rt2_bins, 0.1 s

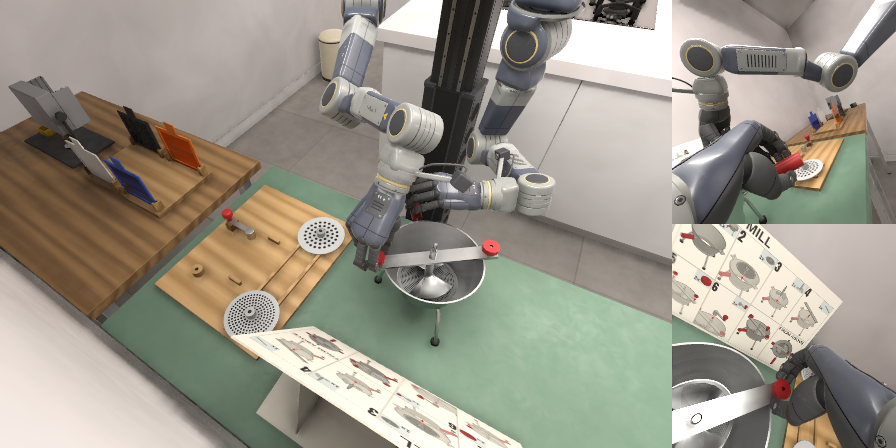R 587 168 174, 0 0 -100, 100 -1 0, 26, tips 16 26 125, 24 67 125, 6 68 125, -10 41 57, -22 40 52. L 388 137 143, 22 -71 -66, -51 49 -70, 17, tips 15 -31 124, 21 -63 125, 4 -63 125, -13 -62 122, -28 -61 109. Base. Camera 916 357 710, -49 -43 -76, -60 80 -5

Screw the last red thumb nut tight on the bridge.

0 128 128 128 129 127 165 172 128 128 128 128 128 128 128 128 128 128 128 128 128 128 128 128 128 128 128 128 128 249 128 128 128 128 128 128 128 128 128 128 128 128 128 128 128 128 128 128
